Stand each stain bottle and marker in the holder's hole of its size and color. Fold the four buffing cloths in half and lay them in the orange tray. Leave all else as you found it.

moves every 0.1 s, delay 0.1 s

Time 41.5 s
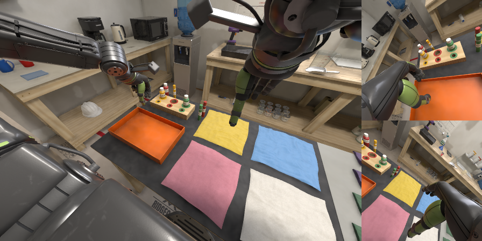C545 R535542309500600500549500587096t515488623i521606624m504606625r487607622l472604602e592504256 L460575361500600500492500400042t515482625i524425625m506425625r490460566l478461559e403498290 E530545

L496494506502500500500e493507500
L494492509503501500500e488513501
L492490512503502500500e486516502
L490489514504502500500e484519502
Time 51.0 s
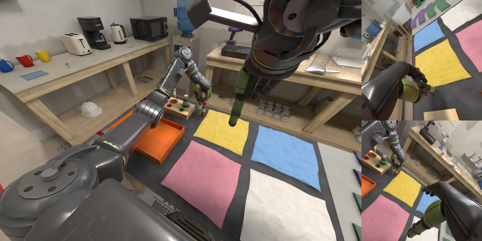C545 R534542309500600500549500587096t515488623i521606624m504606625r487607622l472604602e591503256 L524590383500600500403500526010t515465624i524441625m506441625r490458557l478458551e469574335 E530545

L471495509500484500500
L469497510500483500500
L469498510500483500500
L471499510500484500500
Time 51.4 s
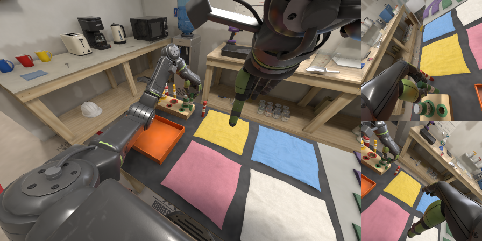C545 R534542309500600500549500587096t515488623i521606624m504606625r487607622l472604602e592503256 L512588388500600500400500502010t515465624i524441625m506441625r489457556l478458551e461577335 E530545

L476502508500486500500
L481504506500490501500
L487504505500493501500
L492503503500496500500
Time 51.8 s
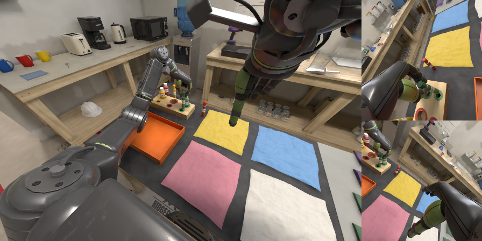C545 R535542309500600500549500587096t515488623i521606624m504606625r487607622l472604602e592503256 L502589392500600499401500483010t515465624i524441625m506441625r489457556l478458551e453581334 E530545

L497501501
L500499499501500500500
hold
hold
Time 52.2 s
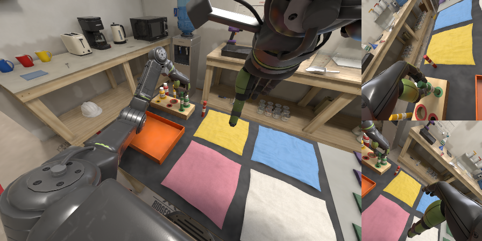C545 R535542309500600500549500587096t515488623i521606624m504606625r487607622l472604602e592503256 L500590392500600500402500481010t515465624i524441625m506441625r489457556l478458551e452582334 E530545

L500500499
L499501499
L499502499499500499500
L500503499
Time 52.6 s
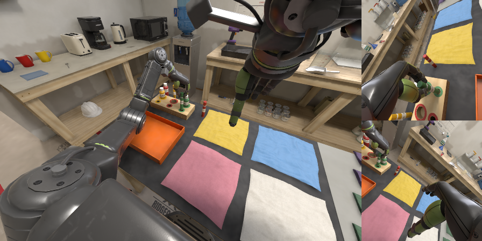C545 R535542309500600500549500587096t515488623i521606624m504606625r487607622l472604602e592503256 L500591393500600500402500481010t515465624i524441625m506441625r489457556l478458551e452582334 E530545

L500505499
L500506499
L500507499
L500507499
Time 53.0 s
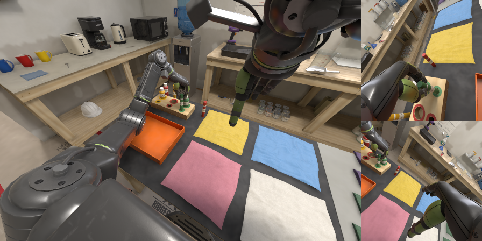C545 R535542309500600500549500587096t515488623i521606624m504606625r487607622l472604602e592503256 L500594393501600499402501481010t515465624i524441625m506441625r489457556l478458551e451583333 E530545

L500507498
L501507498
L501507499
L501507499
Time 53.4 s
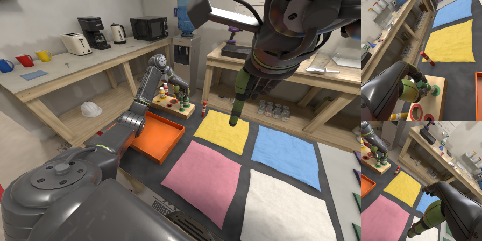C545 R535542309500600500549500587096t515488623i521606624m504606625r487607622l472604602e592503256 L500598393501600499402501481010t515465624i524441625m506441625r489457556l478458551e451585332 E530545

L500506498
L500504498e503505497
L500502499
L501501499
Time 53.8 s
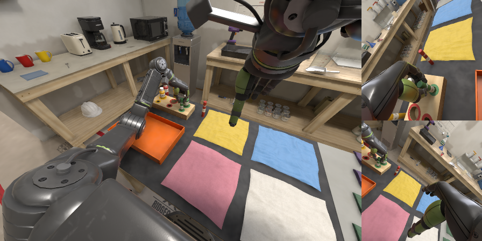C545 R535542309500600500549500587096t515488623i521606624m504606625r487607622l472604602e592503256 L500600393501600499402501481009t515465624i524441625m506441625r489457556l478458551e451587331 E530545

L500501499i499505499
Lt500490497
Li499506498
hold
Lt501493498i499504499m500503499
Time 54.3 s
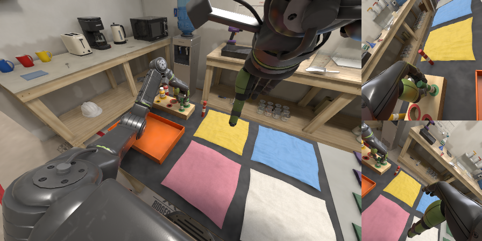C545 R535542309500600500549500587096t515488623i521606624m504606625r487607622l472604602e592503256 L500600393501600499402501481009t515465624i524441625m506441625r489457556l478458551e451587332 E530545

Lt501498500i500501500m500501500
Lt501501500i500498500m500499500
Lt500503500i500496500m500497500
Lt500505500i500494500m500495500
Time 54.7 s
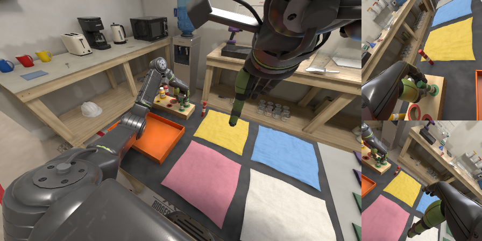C545 R535542309500600500549500587096t515488623i521606624m504606625r487607622l472604602e592503256 L500601393501600499402501481011t515467625i524441625m506441625r489457556l478458551e451587332 E530545

Lt500513500i500487500m500486500r500501502l501502502
Lt500510500i500490500m500490500r500502506l500501502
Lr500501504l501502505
Lr500501503l500500504
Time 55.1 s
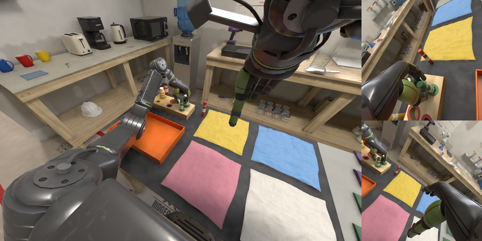C545 R535542309500600500549500587096t515488623i521606624m504606625r487607622l472604602e592503256 L500601393501600499402501481033t515477625i524429625m506429625r490459559l478460553e451588331 E530545

Lr500500502l500501502
Ll500500502
Lr500500502
Lr500500502l501500502
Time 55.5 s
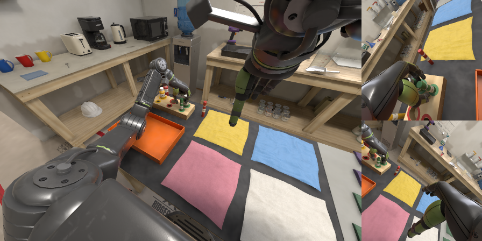C545 R535542309500600500549500587096t515488623i521606624m504606625r487607622l472604602e592503256 L500601393501600499402501481036t515479624i524428625m506428625r490459563l478460557e451588331 E530545

Lr500500502
Lr500500502l501500501
Lt500503500i500497500m501497500l500500501
L500495498
L500491498m500497500r500500501
L501484499
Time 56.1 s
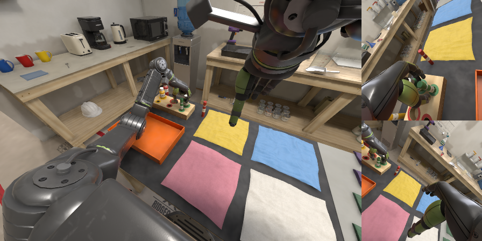C545 R535542309500600500549500587096t515488623i521606624m504606625r487607622l472604602e592503256 L500600393501600499402501481041t514481624i524425625m507426625r490459565l478461559e451587331 E530545

L501478499
L503472498500499500500
L507469497
L518477497501497500500
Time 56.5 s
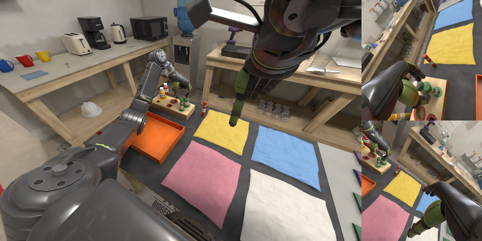C545 R535542309500600500549500587096t515488623i521606624m504606625r487607622l472604602e592503256 L501591393501600499402501480042t514481624i524425625m506425625r490459566l478461559e452583333 E530545

L529488496501496500500
L535496495500495500500
L536498496500494500500
L535499496500494501500
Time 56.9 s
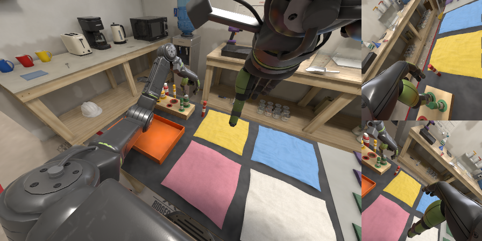C545 R535542309500600500549500587096t515488623i521606624m504606625r487607622l472604602e592503256 L515586392501600499404501473042t514481624i524425625m506425625r490459566l478461559e461580335 E530545

L535499495500495501500
L534500495501495500500
L533503495501495500500
L524510496
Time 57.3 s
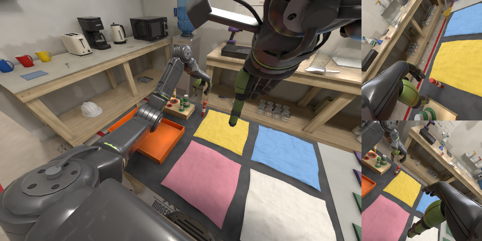C545 R534542309500600500549500587096t515488623i521606624m504606625r487607622l472604602e592503256 L527587391500600500406500466042t514481624i524425625m506425625r490459566l478461559e468579334 E530545

L513516497500498500500
L505515497
L502509498
L501504498
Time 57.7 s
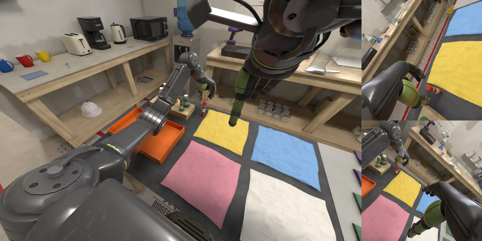C545 R534542309500600500549500587096t515488623i521606624m504606625r487607622l472604602e591503256 L533593390500600499407499464042t514481624i524425625m506425625r490459566l478461559e471581332 E530545

hold
hold
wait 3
L499499499
L499499500
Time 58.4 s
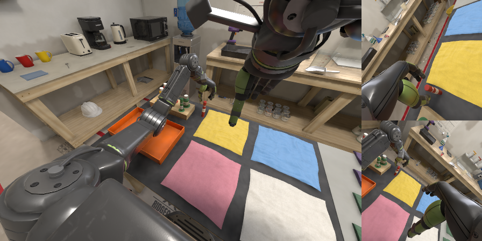C545 R534542309500600500549500587096t515488623i521606624m504606625r487607622l472604602e592503256 L533594390500600499407499464042t514481624i524425625m506425625r490459566l478461559e471582332 E530545

hold
L500498499
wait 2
L500500498
L500502498
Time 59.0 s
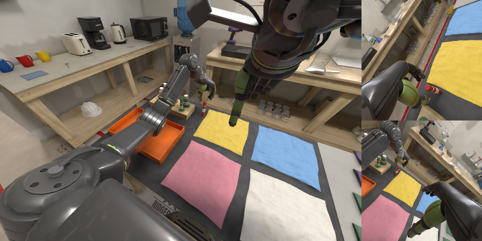C545 R534542309500600500549500587096t515488623i521606624m504606625r487607622l472604602e592503256 L533594390500600499407499464042t514481624i524425625m506425625r490459566l478461559e471582332 E530545

L500505499
L500507499
L500510499
L500512499
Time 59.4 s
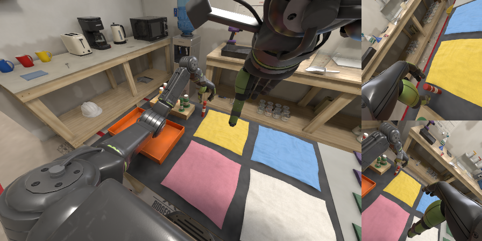C545 R534542309500600500549500587096t515488623i521606624m504606625r487607622l472604602e592503256 L533597390500600499407500464042t514481624i524425625m506425625r490459566l478461559e471584331 E530545

L500512499
L500509499
L500506498
L500504498
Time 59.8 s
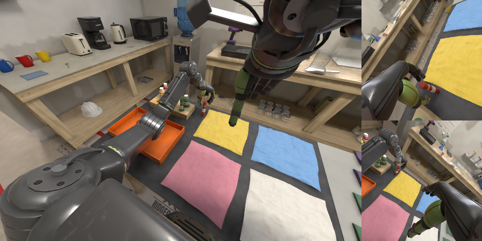C545 R534542309500600500549500587096t515488623i521606624m504606625r487607622l472604602e592503256 L533602390500600499407499464042t514481624i524425625m506425625r490459566l478461559e470586330 E530545

hold
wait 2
Lt501494500i500505500m500505500
hold
Li500505500m500505500
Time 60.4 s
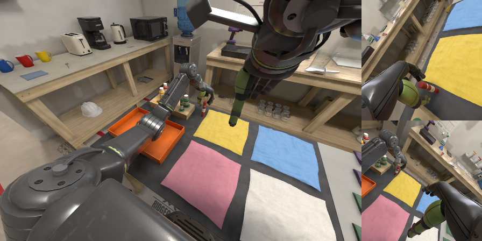C545 R534542309500600500549500587096t515488623i521606624m504606625r487607622l472604602e592503256 L533603390500600499407499464040t515480624i524426625m506425625r490459566l478461559e470587330 E530545

Lt500496500i500505500m500505500
Lt500496500i500505500m500505500
Lt500496500i500505500m500505500
Lt500496500i500505500m500505500
